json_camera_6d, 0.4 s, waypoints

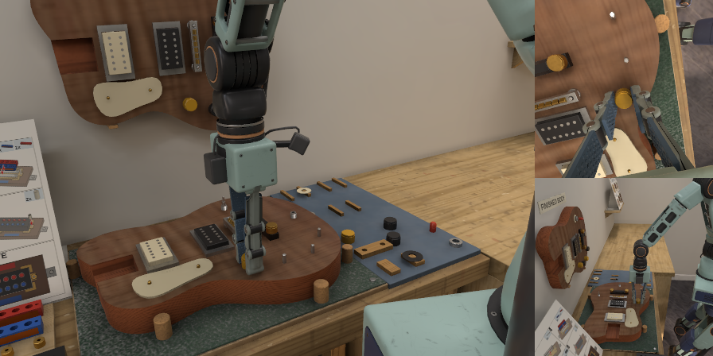R -27 114 642, 4 93 36, 44 31 -84, 24. Base. Camera 412, -5 -93 -36
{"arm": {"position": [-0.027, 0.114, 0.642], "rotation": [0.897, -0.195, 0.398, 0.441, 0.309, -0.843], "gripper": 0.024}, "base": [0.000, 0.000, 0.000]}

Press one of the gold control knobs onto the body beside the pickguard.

{"arm": {"position": [-0.027, 0.113, 0.642], "rotation": [0.896, -0.196, 0.397, 0.441, 0.309, -0.843], "gripper": 0.035}, "base": [0.000, 0.000, 0.000]}
